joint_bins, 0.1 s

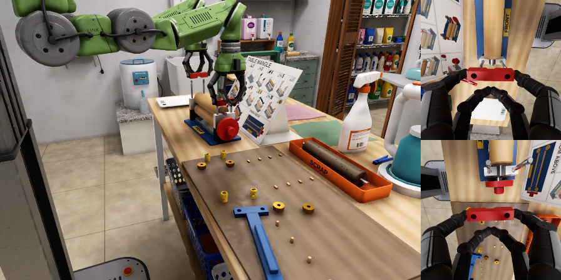R joints -14 -3 84 22 45 -128 59, 536 -83 191, 0 -1 -100, 100 1 0, 74, tips 18 -46 146, 18 44 147, -18 5 147, -18 -5 147. L joints 10 4 69 39 122 145 114, 556 281 216, 0 0 -100, -100 -3 0, 74, tips 18 44 146, 18 -46 147, -18 -5 147, -18 5 147. Torso joints 846. Base. Camera 147 -877 443, 34 85 -40, 93 -38 -1

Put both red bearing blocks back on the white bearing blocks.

121 144 122 119 129 126 135 120 128 128 128 128 128 128 128 128 128 128 128 128 128 128 128 128 128 128 128 120 128 128 128 128 128 128 128 128 128 128 128 128 128 128 128 128
